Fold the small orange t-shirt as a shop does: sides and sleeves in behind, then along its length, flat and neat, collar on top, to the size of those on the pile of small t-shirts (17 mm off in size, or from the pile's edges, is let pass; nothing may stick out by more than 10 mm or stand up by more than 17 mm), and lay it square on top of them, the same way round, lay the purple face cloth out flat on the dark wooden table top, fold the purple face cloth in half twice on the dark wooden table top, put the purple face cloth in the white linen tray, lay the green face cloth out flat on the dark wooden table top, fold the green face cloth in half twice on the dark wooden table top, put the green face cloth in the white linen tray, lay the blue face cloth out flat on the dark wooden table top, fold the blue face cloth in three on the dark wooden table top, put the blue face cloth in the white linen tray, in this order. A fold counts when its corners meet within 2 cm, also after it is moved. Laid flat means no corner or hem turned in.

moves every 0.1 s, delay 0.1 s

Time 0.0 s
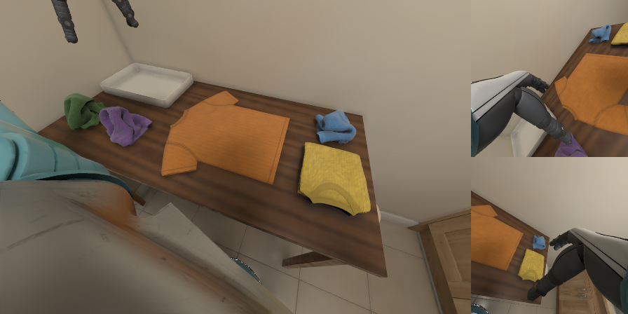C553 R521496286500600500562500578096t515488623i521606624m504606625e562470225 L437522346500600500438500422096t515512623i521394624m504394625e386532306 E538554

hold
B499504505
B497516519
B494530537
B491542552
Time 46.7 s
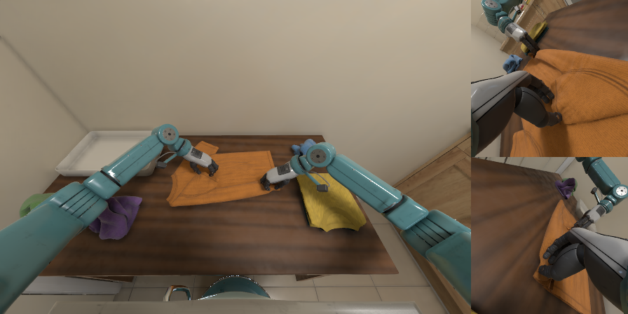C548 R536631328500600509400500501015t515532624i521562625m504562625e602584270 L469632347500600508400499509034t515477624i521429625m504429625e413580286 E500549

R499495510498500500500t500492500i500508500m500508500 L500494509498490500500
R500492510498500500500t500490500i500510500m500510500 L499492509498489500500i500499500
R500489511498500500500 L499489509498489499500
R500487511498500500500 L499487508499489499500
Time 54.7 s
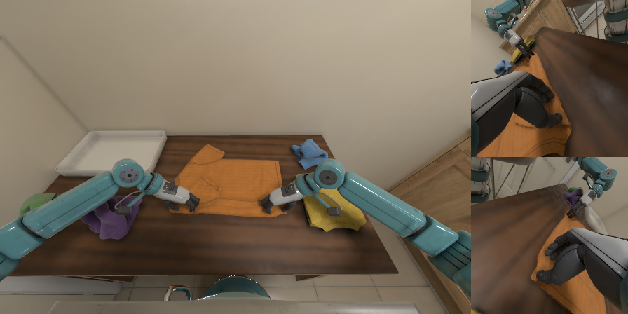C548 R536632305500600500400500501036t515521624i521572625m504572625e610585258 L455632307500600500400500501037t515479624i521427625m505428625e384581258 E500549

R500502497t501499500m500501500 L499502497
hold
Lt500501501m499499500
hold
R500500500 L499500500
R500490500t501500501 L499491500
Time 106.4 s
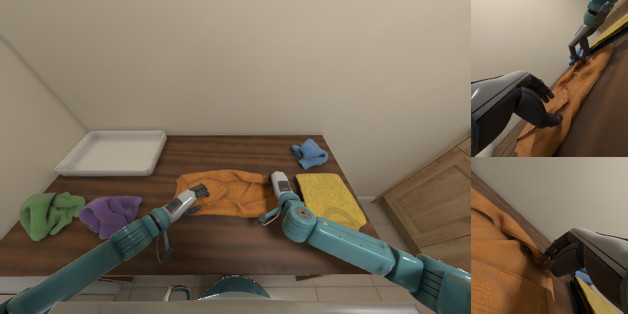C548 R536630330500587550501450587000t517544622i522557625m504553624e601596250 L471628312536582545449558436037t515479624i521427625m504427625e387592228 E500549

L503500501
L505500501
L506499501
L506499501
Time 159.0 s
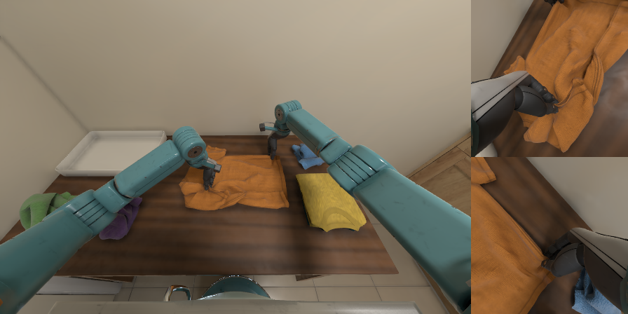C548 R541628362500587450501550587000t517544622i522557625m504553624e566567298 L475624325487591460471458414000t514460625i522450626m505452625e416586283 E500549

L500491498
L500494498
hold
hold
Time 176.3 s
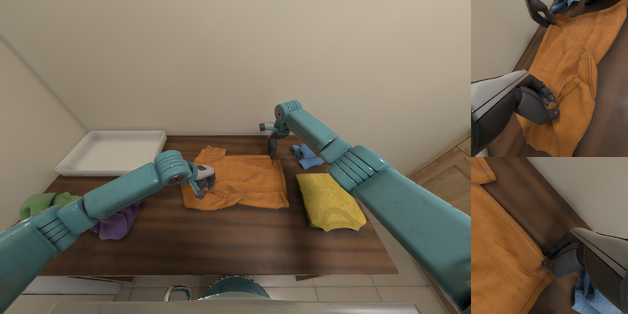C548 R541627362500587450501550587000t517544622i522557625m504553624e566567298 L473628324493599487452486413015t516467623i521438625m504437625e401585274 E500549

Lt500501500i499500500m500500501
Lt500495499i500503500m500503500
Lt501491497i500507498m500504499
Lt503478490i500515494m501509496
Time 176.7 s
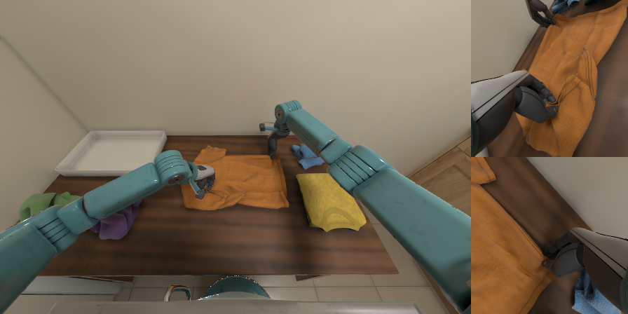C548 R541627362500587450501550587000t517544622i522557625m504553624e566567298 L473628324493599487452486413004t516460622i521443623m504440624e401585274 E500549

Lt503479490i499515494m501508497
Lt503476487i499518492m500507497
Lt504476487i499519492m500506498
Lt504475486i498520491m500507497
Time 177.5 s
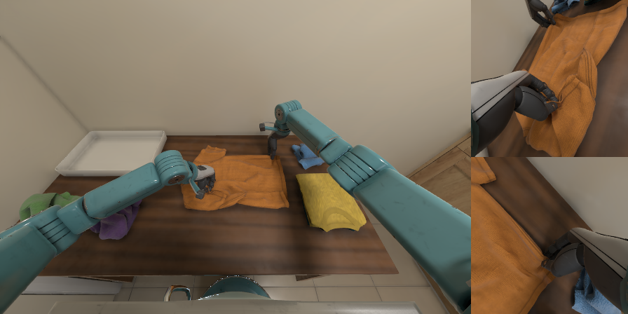C548 R541627362500587450501550587000t517544622i522557625m504553624e566567298 L473628324493599487452486413000t518455621i523445624m504449621e401585274 E500549

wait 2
Lt503473485i498522489
hold
Lm500507497
Lt503472484i497523489
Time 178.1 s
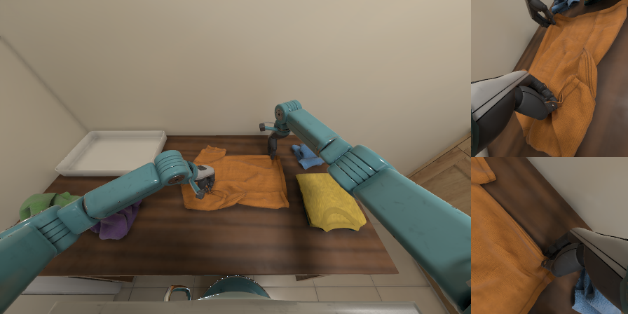C548 R541627362500587450501550587000t517544622i522557625m504553624e566567298 L473628324493599487452486413000t517455621i522445624m504449622e401585274 E500549

Lm501507497
hold
Lt503471484i497523488m501507497
hold
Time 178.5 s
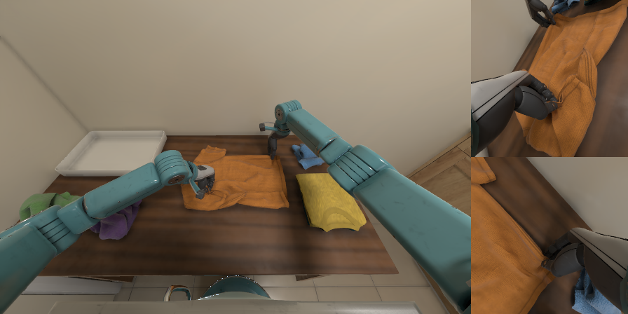C548 R541627362500587450501550587000t517544622i522557625m504553624e566567298 L473628324493599487452486413000t517454622i522446625m504449623e401585274 E500549

L500499500
L500497498t503471483i497524488m501508496
L499493496
L499490494
L499489493
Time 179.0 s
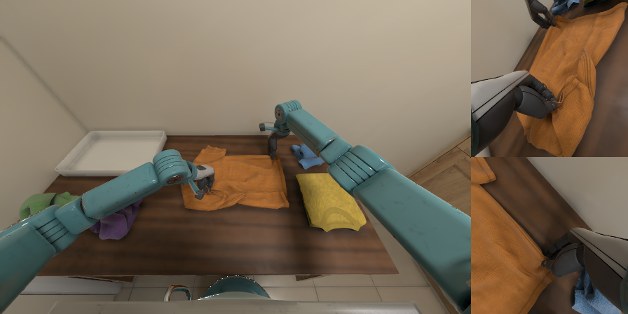C548 R541627362500587450501550587000t517544622i522557625m504553624e566567298 L473625322493599487452486413000t517454622i522446625m504449623e400585274 E500549

L499488493
L499488492
L499488492
L499490493
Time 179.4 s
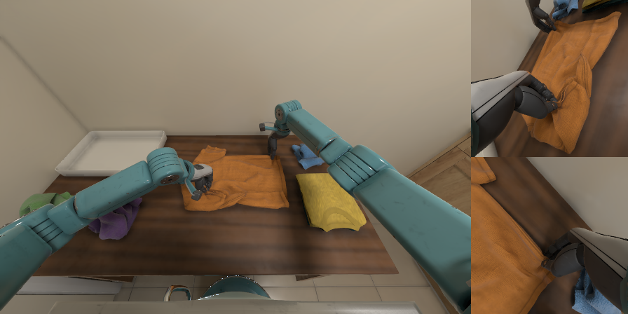C548 R541627362500587450501550587000t517544622i522557625m504553624e566567298 L473620319494599487452486413000t517454622i522446625m504449623e399584274 E500549

L500492495
L500495497
L500497499
hold
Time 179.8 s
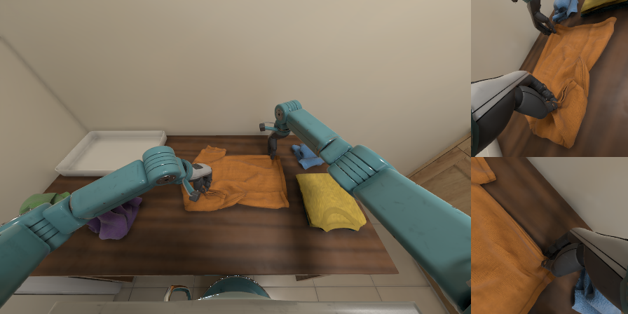C548 R541627362500587450501550587000t517544622i522557625m504553624e566567298 L473618318493599487452486413000t517454622i522446625m504449623e399583274 E500549

hold
hold
L500495497501503500500
L500489494501507499500
L500483491501511499500
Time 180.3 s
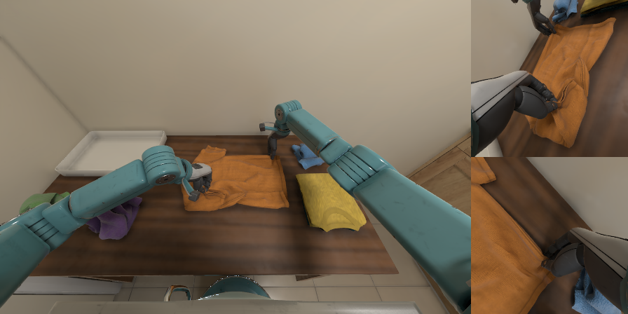C548 R541627362500587450501550587000t517544622i522557625m504553624e566567298 L473617317493599488450486414000t517454622i522446625m504449623e398582274 E500549

L500479488501514499500
L500478487501516499500
L500479487501517499500
L500480487502516499500
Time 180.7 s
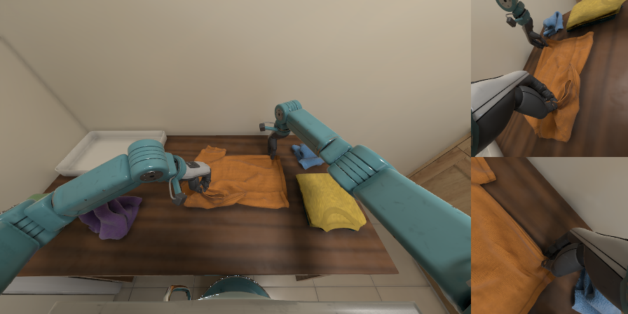C548 R541627362500587450501550587000t517544622i522557625m504553624e566567298 L473609313493599491436488424000t517454622i522446625m504449623e395579274 E500549

L500483486501516498500
L499485486500516498500
L499487487499516497500
L499489487497516497500
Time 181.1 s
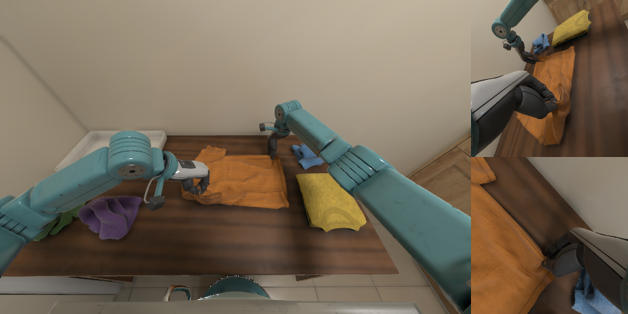C548 R541627362500587450501550587000t517544622i522557625m504553624e566567298 L472602307493600495420491441000t517454622i522446625m504449623e391575274 E500549

L500489488496516496500i497524487
L499490489495515496500
L499491488495515496500
L499491487496515496500
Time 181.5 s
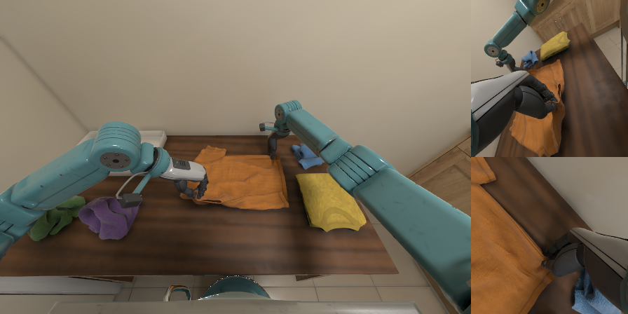C548 R541627362500587450501550587000t517544622i522557625m504553624e566567298 L472597302497600491408493462000t517454622i522445625m504449623e388572273 E500549

L499493486496515496500
L499495485495515497500
L499498484495515497500m501509495
L499501480497510498500
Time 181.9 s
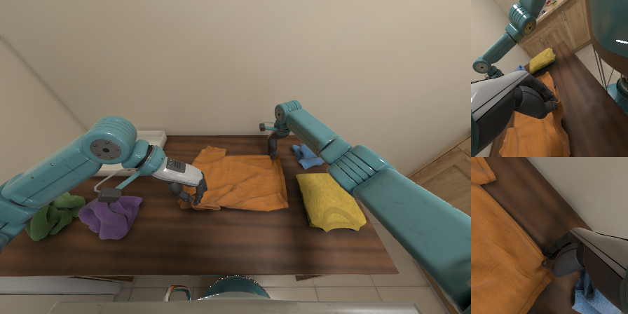C548 R541627362500587450501550587000t517544622i522557625m504553624e566567298 L472594295499599484401497485000t517454622i522446625m504449623e387571273 E500549

L498506476499505499500
L498512474
L498517475
L499520479
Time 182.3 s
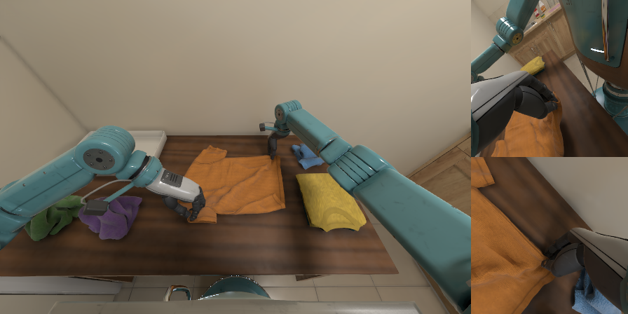C548 R541627362500587450501550587000t517544622i522557625m504553624e566567298 L471596287500599483400499493000t517454622i522445625m505449624e385572269 E500549

L500522483499500500500
L500521489
L500517493
L500509497
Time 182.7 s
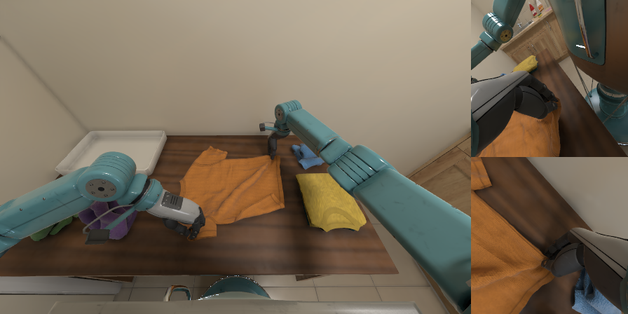C548 R541627362500587450501550587000t517544622i522557625m504553624e566567298 L471606279500598482400499492000t517454622i522445625m505449624e382575262 E500549

L500503499
hold
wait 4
L500496504500498500500
L500491509500497500500
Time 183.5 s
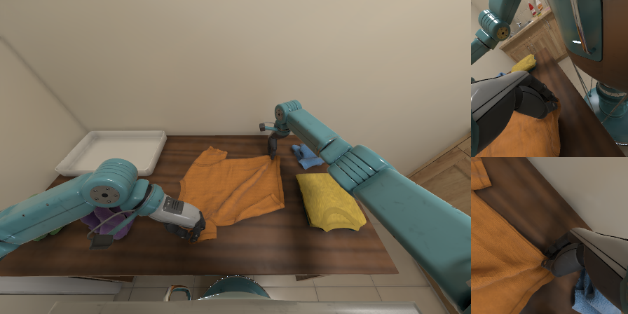C548 R541627362500587450501550587000t517544622i522557625m504553624e566567298 L471607279500598482400498492000t517454622i522445625m505449624e382575262 E500549

L500487515500495501500
L500485519501493502500
L500487521501492502500
L500491521501491503500
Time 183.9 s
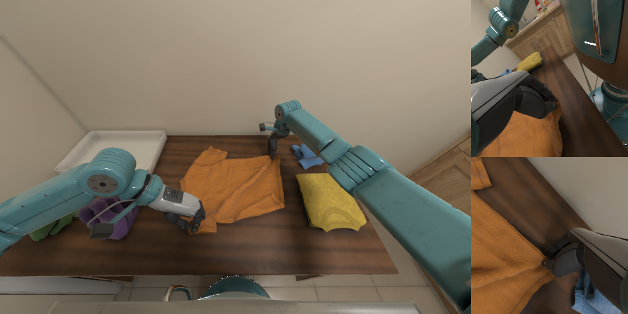C548 R541627362500587450501550587000t517544622i522557625m504553624e566567298 L471602285500599483401497484000t517454622i522445625m505449624e383573266 E500549

L500495520503489506500
L500496520504488508500
L500497519504488509500
L500498520504488510500
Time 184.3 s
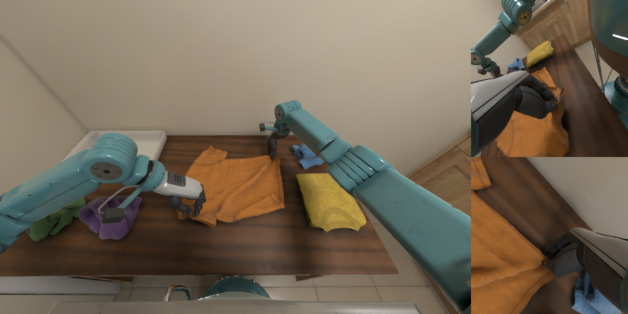C548 R541627362500587450501550587000t517544622i522557625m504553624e566567298 L470600294494599486406489468000t517454622i522445625m505449623e387572272 E500549

L501499520504488510500
L501499520504488509500
L501501521501488508500
L501504523498488507500
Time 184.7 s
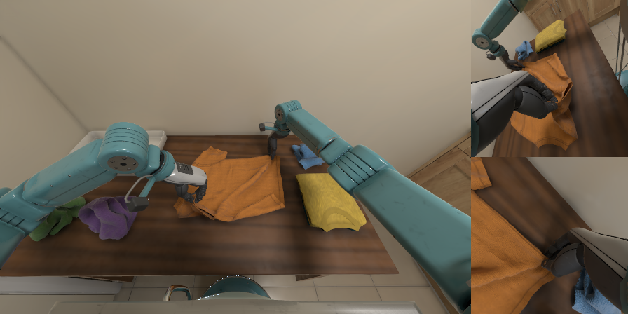C548 R541627362500587450501550587000t517544622i522557625m504553624e566567298 L470599302482598489415479452000t517454622i522445625m505449623e394572279 E500549

L501508525496489506500
L500510526496489506500
L500513525495489506500
L501514524495489506500
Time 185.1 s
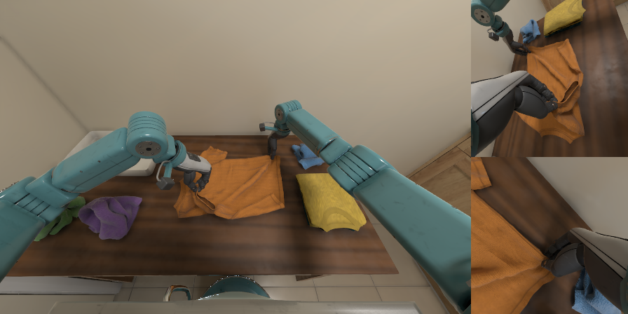C548 R541627362500587450501550587000t517544622i522557625m504553624e566567298 L470602311476595481425470441000t518454622i522445625m506449624e399572283 E500549

L501515523496489505500
L500515522496490505500
L500516521496492505500
L500516520496494504500
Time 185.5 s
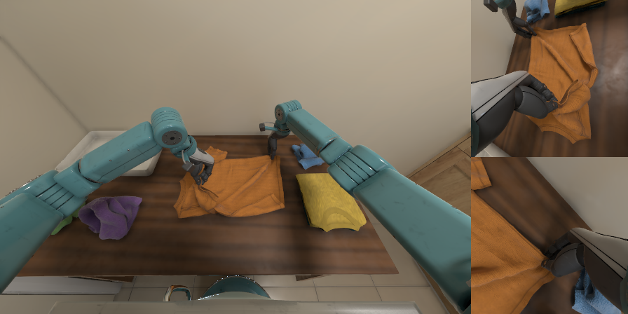C548 R541627362500587450501550587000t517544622i522557625m504553624e566567298 L471609322472591469439459433000t518454622i522445625m506449624e408572289 E500549

L501518519496495504500
L500519518496495504500
L500520517496495504500
L500521516496495503500
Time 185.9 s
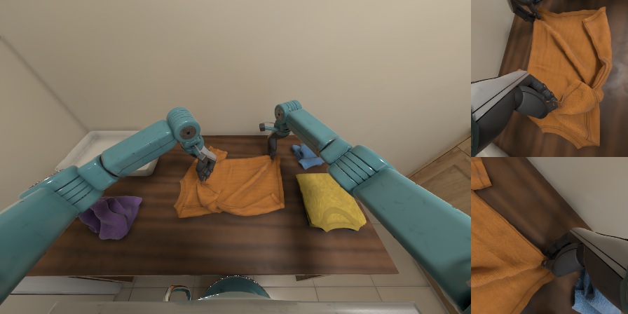C548 R541627362500587450501550587000t517544622i522557625m504553624e566567298 L471616329470587461447450431000t518454622i522445625m506449624e414573291 E500549

L501522516495495503500
L500522515496495503500
L500519512497496503500
L500514508498498502500
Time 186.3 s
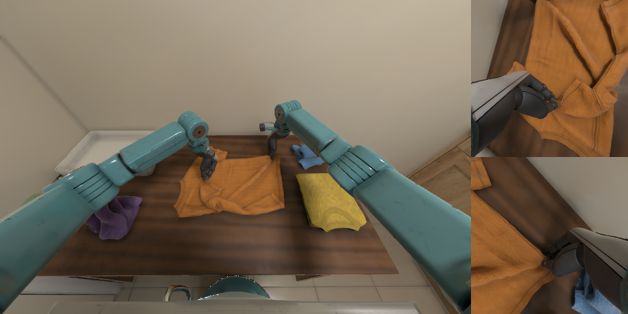C548 R541627362500587450501550587000t517544622i522557625m504553624e566567298 L471625335469582453455443431000t518454622i522445625m506449624e422574293 E500549

L500508504499499501500
hold
hold
hold
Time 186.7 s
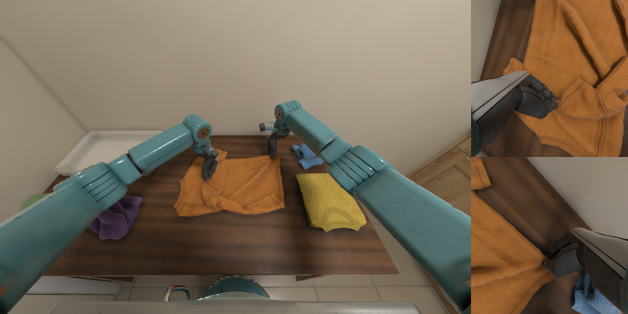C548 R541627362500587450501550587000t517544622i522557625m504553624e566567298 L471628337468581451456442432000t518453622i522445625m506449624e423574294 E500549

hold
hold
R500499500503500500500
R500498498507500500500
R500498496511500500500
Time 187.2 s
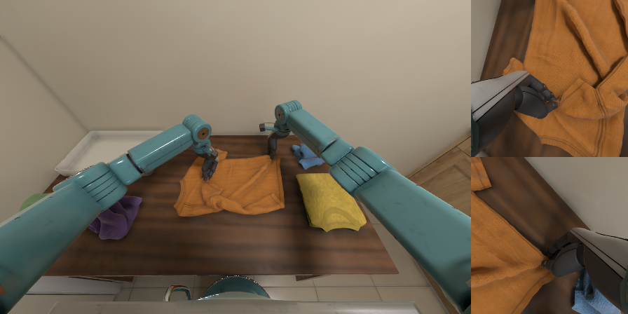C548 R541627362500589454501546589000t517544622i522557625m504553624e570569296 L471628336468581451456442431000t518453622i522445625m506449624e423574294 E500549

R500497495514500500500
R500497495515500500500
R500498494515500501500
R499499494515500501500
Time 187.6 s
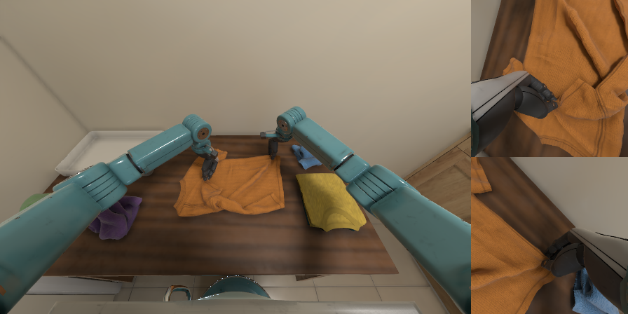C548 R541626361500596471501529596000t517544622i522557625m504553624e578575291 L471628336468581451456442431000t518453622i522445625m506449624e423574294 E500549

R499499494515500500500
R499500494515500500500
R499501494515500500500
R499502493515500500500
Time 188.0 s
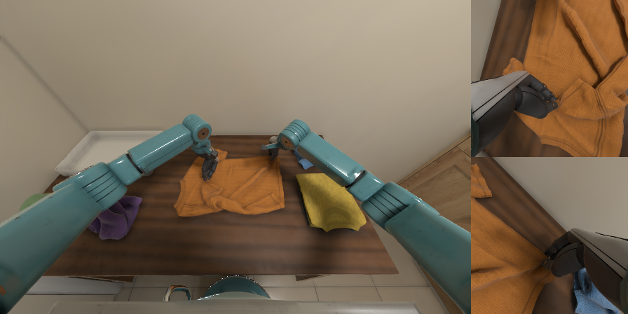C548 R541626359500600496501504600000t517544622i522557625m504553624e588583281 L471628336468581451456442431000t518453622i522445625m506449624e423574294 E500549

R499503493515500500500
R499504493515500500500
R500504493516500500500
R500504492516500500500
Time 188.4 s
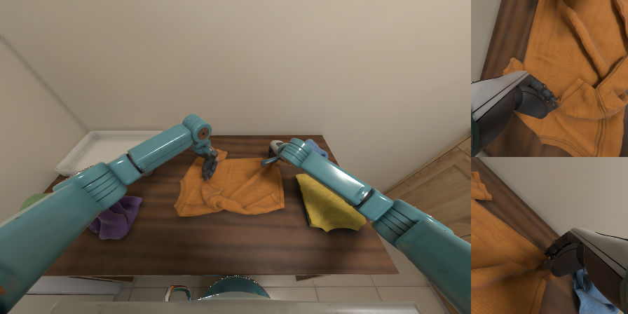C548 R540627357500598518501482598000t517544622i522557625m504553624e593588273 L471628336468581451456442431000t518453622i522445625m506449624e423574294 E500549

R500504492515500500500e509510480
R499505492515500500500e507510481
R500505492515500500500
R500505493513500500500
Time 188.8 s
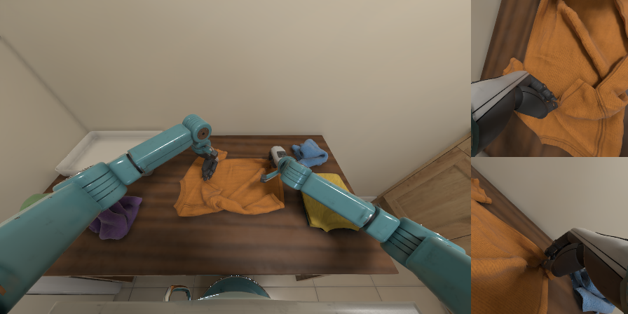C548 R540629355501592539501461592000t517544622i522557625m504553624e595593265 L471628336468581451456442431000t518453622i522445625m506449624e423574294 E500549

R500503496509500500500
R500502498505500500500
hold
hold
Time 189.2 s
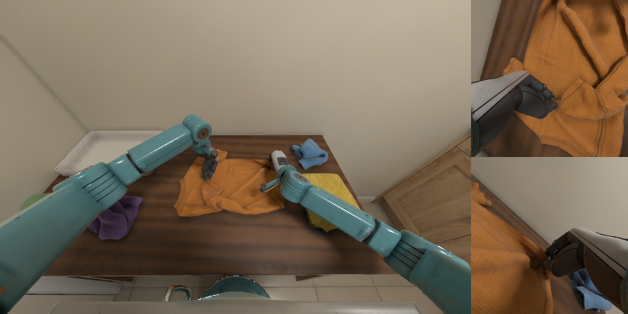C548 R540630354501588547501453588000t517545622i522557625m504553624e595595261 L471628336468581451456442431000t518453622i522445625m506449624e423574294 E500549

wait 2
Rt503526486i497478489m501491495
Rt500510495i498490495m500500498
Rt499490501i498504499m500510500
Rt498482502i499509500m499513501
Rt499480503i499510501m500513502
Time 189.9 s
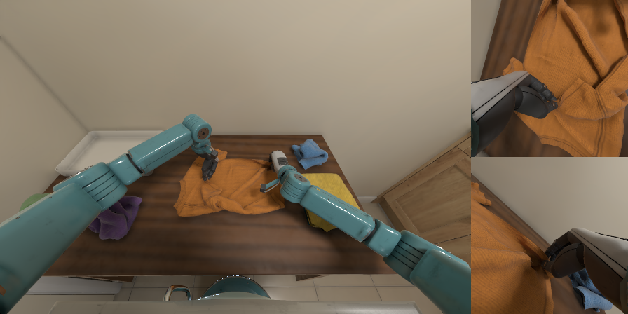C548 R540630354501588547501453588009t516537623i521561624m504562624e595595261 L471628336468581451456442431000t518453622i522445625m506449624e423574294 E500549

Rt499488502i500507501m500506501
Ri500502500
Rt500500501m500499500
Rt500501500
hold
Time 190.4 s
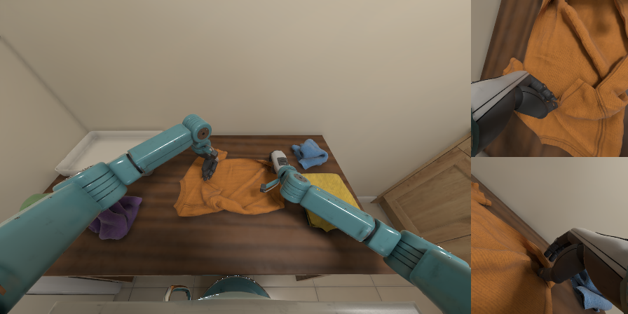C548 R540630354501588547501453588025t515527624i521567625m504567625e595595261 L471628336468581451456442431000t518453622i522445625m506449624e423574294 E500549

Rt500501499
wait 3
R500494498
R500488495
R500482492498499500500
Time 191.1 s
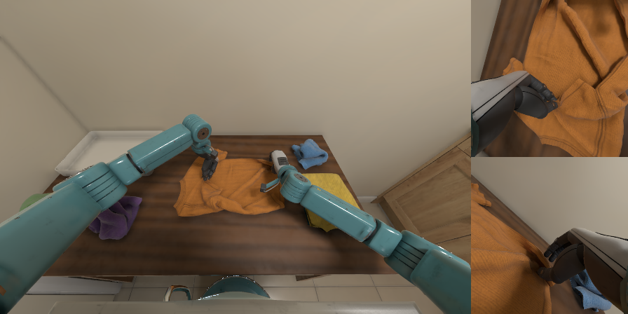C548 R540627353501588547501453588025t515527624i521567625m504567625e596595261 L471628336468581451456442431000t518453622i522445625m506449624e423574294 E500549

R500481489495497500500
R500483488491495499500
R500486488488493499500
R500488488486492499500
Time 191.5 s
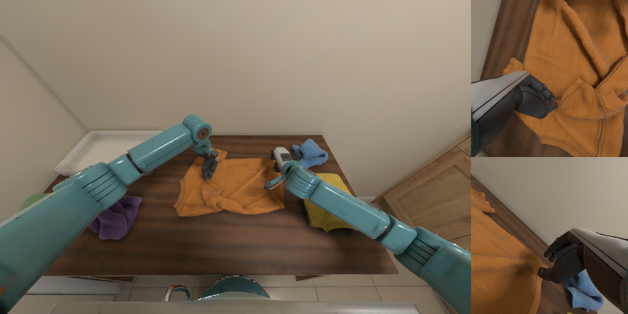C548 R540620348499593537495463593025t515527624i521567625m504567625e601590263 L471628336468581451456442431000t518453622i522445625m506449624e423574294 E500549

R501490487486492499500
R500493488486493498500
R500496490486493498500t500501500i500498500m500498500
R499498491485493497500t500503500
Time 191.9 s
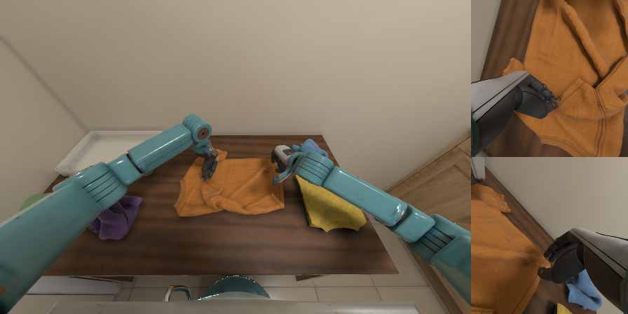C548 R540618343498598520485480597025t515527624i521567625m504567625e604585266 L471628336468581451456442431000t518453622i522445625m506449624e423574294 E500549

R499499491485494496500t501515496i500491497m500495498e500486515
R498500491486494496500t500501500i500499500m500499500
R498501492486494496500t501509498i500493499m500496499
R497501492486494496500t499493502i500503502m500502501
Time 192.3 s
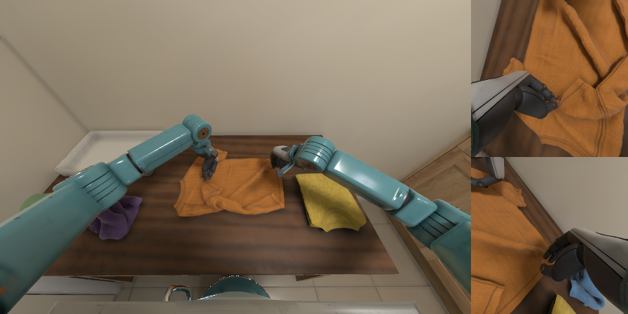C548 R540618338502600497475504597013t516534623i521562624m504563625e604579273 L471628337468581451456442431000t518453622i522445625m506449624e423574294 E500549

R497501493486494495500i500503501
R497502493486494495500
R496503493486494496500
R496504494486494496500
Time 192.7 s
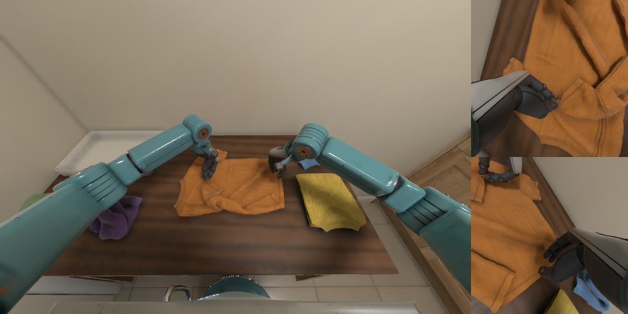C548 R539618334510597477467525591021t515529624i521564625m504565625e599577279 L471628336468581451456442431000t518453622i522445625m506449624e423574294 E500549

R496504495486494496500
R497504496489495496500
R497503497492496497500
R498502498496498499500
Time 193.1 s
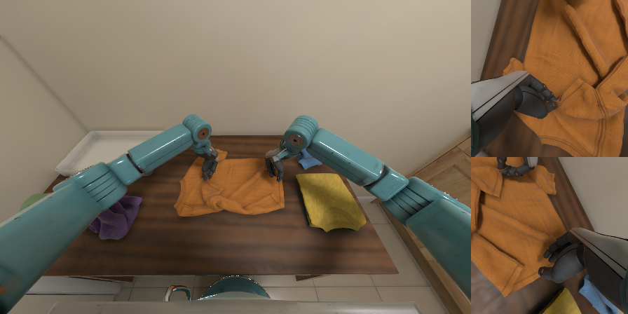C548 R537620331517591463462541583021t515529624i521565625m504565625e594576284 L471628336468581451456442431000t518453622i522445625m506449624e423574294 E500549

hold
hold
hold
R499501499499500499500
R498502497
